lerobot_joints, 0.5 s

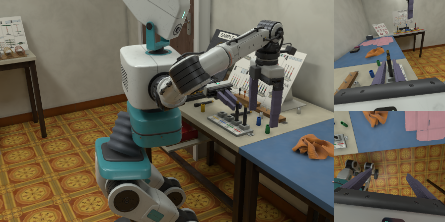R joints 13 118 12 112 126 -102 25, 306 -404 242, 0 0 -100, 0 -100 0, 128. L joints 53 62 -71 124 -60 20 -55, 409 17 95, 24 -94 -26, -97 -24 0, 24. Torso joints 194. Base. Camera -241 -1393 718, 22 90 -39, 97 -24 -2
{"right_j1.pos": 13.4, "right_j2.pos": 118.3, "right_j3.pos": 11.5, "right_j4.pos": 111.5, "right_j5.pos": 126.0, "right_j6.pos": -101.6, "right_j7.pos": 24.8, "right_grip.pos": 100, "left_j1.pos": 52.6, "left_j2.pos": 62.5, "left_j3.pos": -71.2, "left_j4.pos": 124.3, "left_j5.pos": -60.2, "left_j6.pos": 20.1, "left_j7.pos": -54.6, "left_grip.pos": 19, "t1.pos": 194.1, "forward.pos": 0.0, "left.pos": 0.0, "turn_left.pos": 0.0}

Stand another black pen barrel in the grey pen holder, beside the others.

{"right_j1.pos": 13.4, "right_j2.pos": 118.2, "right_j3.pos": 11.4, "right_j4.pos": 111.5, "right_j5.pos": 125.9, "right_j6.pos": -101.6, "right_j7.pos": 24.7, "right_grip.pos": 100, "left_j1.pos": 58.6, "left_j2.pos": 68.8, "left_j3.pos": -73.5, "left_j4.pos": 128.8, "left_j5.pos": -65.0, "left_j6.pos": 20.7, "left_j7.pos": -44.6, "left_grip.pos": 21, "t1.pos": 194.2, "forward.pos": 0.1, "left.pos": 0.0, "turn_left.pos": 0.0}
